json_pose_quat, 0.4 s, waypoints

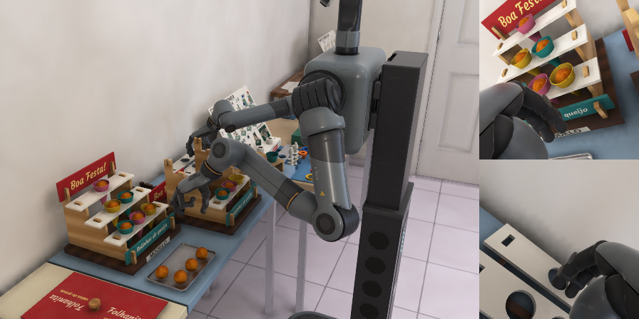R 663 -211 57, 0 1 -100, 100 4 0, 57, tips 16 10 124, 27 84 125, 6 84 125, -13 40 66. L 397 279 130, 0 0 -100, -91 -43 0, 46, tips 17 -16 123, 26 -78 125, 6 -78 125, -13 -40 67. Base. Camera -256 1287 837, 40 -81 -42, -90 -44 -1
{"right": {"position": [0.663, -0.211, 0.057], "rotation": [0.003, -0.692, -0.722, -0.001], "gripper": 0.057, "thumb": [0.016, 0.010, 0.124], "index": [0.027, 0.084, 0.125], "middle": [0.006, 0.084, 0.125], "ring": [-0.013, 0.040, 0.066]}, "left": {"position": [0.397, 0.279, 0.130], "rotation": [0.001, 0.844, -0.536, 0.003], "gripper": 0.046, "thumb": [0.017, -0.016, 0.123], "index": [0.026, -0.078, 0.125], "middle": [0.006, -0.078, 0.125], "ring": [-0.013, -0.040, 0.067]}, "base": [0.000, 0.000, 0.000]}

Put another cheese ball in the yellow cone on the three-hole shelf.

{"right": {"gripper": 0.058, "thumb": [0.017, 0.010, 0.124], "index": [0.027, 0.083, 0.125], "middle": [0.006, 0.083, 0.125]}, "left": {"position": [0.342, 0.383, 0.065], "rotation": [0.003, 0.831, -0.556, 0.003], "index": [0.027, -0.078, 0.125]}}
